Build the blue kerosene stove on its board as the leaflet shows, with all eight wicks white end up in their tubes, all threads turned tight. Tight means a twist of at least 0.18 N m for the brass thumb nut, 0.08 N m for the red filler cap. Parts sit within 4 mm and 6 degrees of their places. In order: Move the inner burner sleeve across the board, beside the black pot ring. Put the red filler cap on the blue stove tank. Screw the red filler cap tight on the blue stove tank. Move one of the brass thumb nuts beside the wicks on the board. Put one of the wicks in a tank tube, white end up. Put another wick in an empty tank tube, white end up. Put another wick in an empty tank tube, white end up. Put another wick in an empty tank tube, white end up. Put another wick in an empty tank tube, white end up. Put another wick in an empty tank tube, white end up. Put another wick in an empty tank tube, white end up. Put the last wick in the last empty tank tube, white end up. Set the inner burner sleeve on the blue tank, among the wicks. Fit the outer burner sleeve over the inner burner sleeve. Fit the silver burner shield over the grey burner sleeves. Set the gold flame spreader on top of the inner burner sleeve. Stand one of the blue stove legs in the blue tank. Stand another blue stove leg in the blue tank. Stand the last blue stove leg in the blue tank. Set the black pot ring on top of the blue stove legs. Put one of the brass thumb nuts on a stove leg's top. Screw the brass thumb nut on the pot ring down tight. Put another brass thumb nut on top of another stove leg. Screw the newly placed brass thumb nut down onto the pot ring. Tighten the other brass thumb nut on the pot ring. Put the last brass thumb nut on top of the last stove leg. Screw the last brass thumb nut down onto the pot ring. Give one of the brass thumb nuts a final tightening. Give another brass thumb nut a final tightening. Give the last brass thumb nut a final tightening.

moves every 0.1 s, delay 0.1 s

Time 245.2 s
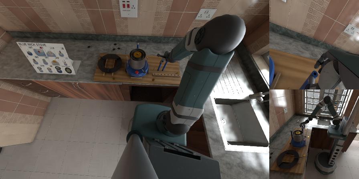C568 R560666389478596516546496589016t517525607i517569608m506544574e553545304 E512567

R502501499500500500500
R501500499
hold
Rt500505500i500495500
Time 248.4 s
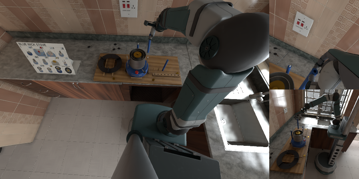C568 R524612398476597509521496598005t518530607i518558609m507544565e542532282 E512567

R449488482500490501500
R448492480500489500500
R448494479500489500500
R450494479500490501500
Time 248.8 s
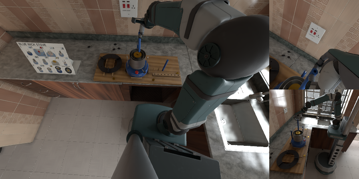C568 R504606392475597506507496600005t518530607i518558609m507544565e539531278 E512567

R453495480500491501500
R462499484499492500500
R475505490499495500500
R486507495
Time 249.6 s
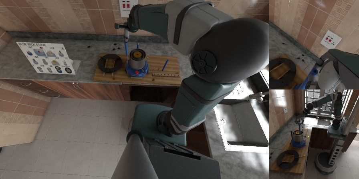C568 R482606383474597501491496600005t518530607i518558609m507544565e535531276 E512567

R500501501500501501500
R501502501500502502500
R502504501500503502500
R501506501500502502500
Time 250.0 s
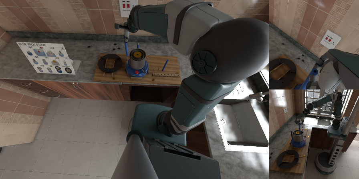C568 R482607383472596502493496600006t517531607i518558609m507545564e535531276 E512567

R501511501
R500517500
R500528500
R500536500
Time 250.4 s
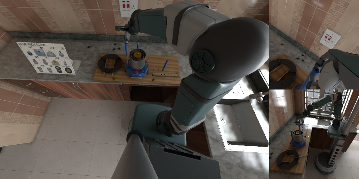C568 R482610384471596502495496600006t517531606i518558609m507545564e535531278 E512567

R500541500
R500542499
R500543499
R500543500
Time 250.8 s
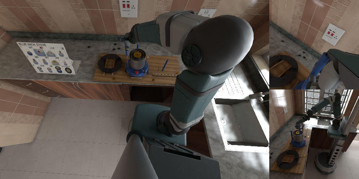C568 R482625383471596502494496600006t517531606i518558609m507545564e532534283 E512567

R500543500
R500541500
R500536500
R500528500
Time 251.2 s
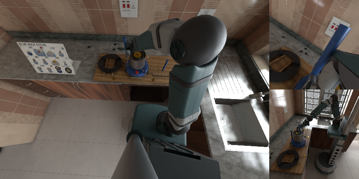C568 R482641383471596502494496600006t517531606i518558609m507545564e529538291 E512567

R501519499t500501499
R501513499
R501507500
hold
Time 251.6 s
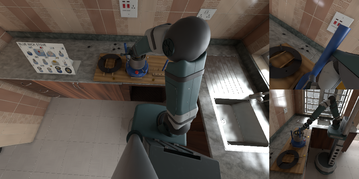C568 R482651383471596502494496600006t516530606i518558609m507545564e527541296 E512567

hold
hold
Rt500501499i500497498
Rt499500500i500499500
Rt500498500i500502500
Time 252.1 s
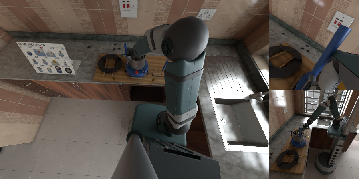C568 R482651383471596502494496600006t517530606i518558609m507545564e527541296 E512567

Rt499495500i499504500
Rt500492500i499512499m500499502
Rm500499505
Rt501500500i499507499m500500506
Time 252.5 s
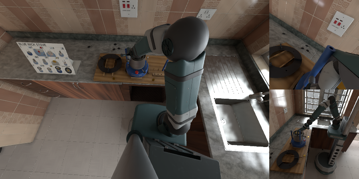C568 R482651383471596502494496600016t516524607i517565608m507544565e527541296 E512567

Ri500501500m500500506
R502496500i500499500m500500505
R506490502500501500500
R516486505500504501500m500500502
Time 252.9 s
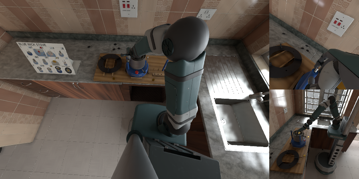C568 R482651383471596502494496600016t517525607i517569608m507544572e527541295 E512567

R530487509500508502500
R541491512500511502500
R548494515500513503500
R551496516501514503500
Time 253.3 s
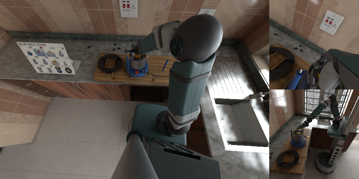C568 R493646386469595505505496600016t517526607i517569608m507544574e532538293 E512567

R553496516501514503500
R553496515500514503500
R553496515500514503500
R554499514501514503500
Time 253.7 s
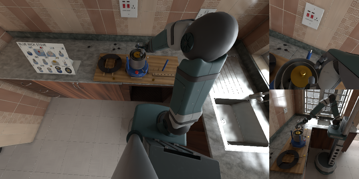C568 R513644393466593512525496597016t517526607i517569608m507544574e538538293 E512567

R555502511501513502500
R554508505501512502500
R552514499501512501500
R551520493500511500500
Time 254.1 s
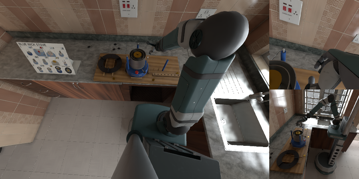C568 R537645397466592521545497589016t517526607i517569608m507544574e546539296 E512567

R549524489500510500500
R547526487500509500500
R546527486500509499500
R544525487500509499500
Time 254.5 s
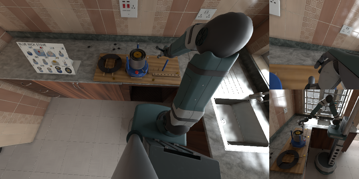C568 R554654393468592525556497583016t517526607i517569608m507544574e551541299 E512567

R541524487500509500500
R532521490500507500500
R519518494
R509513497500501499500
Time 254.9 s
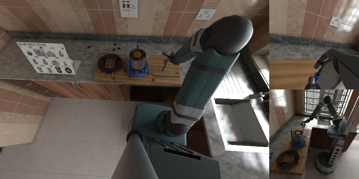C568 R570664389471592528566497575016t517526607i517569608m507544574e557544303 E512567

R504507499
hold
hold
hold
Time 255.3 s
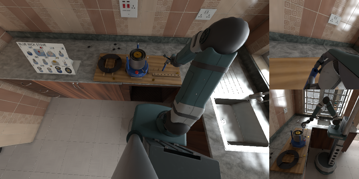C568 R573668388473592529566496575016t517526607i517569608m507544574e559546305 E512567

Rt501504500i501495500
hold
Ri501495500
Rt500503500i500495500
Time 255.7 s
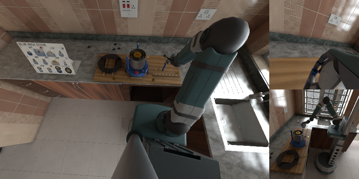C568 R573668388473592529566496575011t518529607i518564608m507544574e559546305 E512567

Ri500495500
Rt499498500i500495500
Rt500498499i500499499
Rt500501498i500498498m500500499
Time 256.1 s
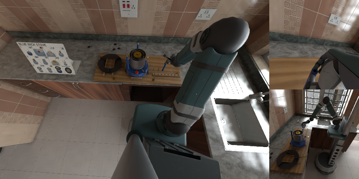C568 R573668388473592529566496575008t517529607i518560608m507544574e559546305 E512567

Rt501503499i501498498m500500497
Rt501504499i501497499
R500495500m500500497
R500487500i500496499m500500497
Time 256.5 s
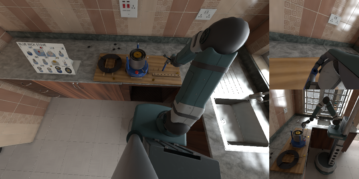C568 R573668388473592529566496575006t518531606i519559607m507544571e559546305 E512567

R497477499t499502499m500500497
R491470496500499500500m500500497
R483464494500497500500m500500497
R474459491500495500500
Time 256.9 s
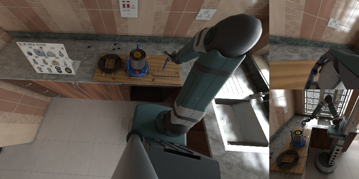C568 R570657387472592529565496576005t518531606i518559608m507544568e557542299 E512567

R469457490500494500500t500502499i501495498m500501497
R467456489500494500500
R467456489499493500500
R467455490499493500500
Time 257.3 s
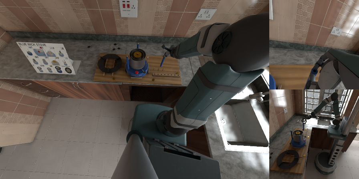C568 R558639383470592526559496581005t518532607i518559608m507545564e550533283 E512567

R466455490500493500500
R465455490500493501500
R465455490499492501500
R463456493499492500500
